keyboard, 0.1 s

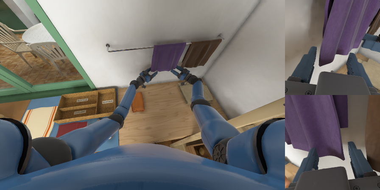R 284 612 658, -71 0 71, 71 0 71, 59. L 93 609 626, 70 4 72, 72 -5 -69, 61. Base. Head 0 58. Camera 1698, 0 85 53, 100 0 0

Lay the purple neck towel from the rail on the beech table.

R> w1 L> w1
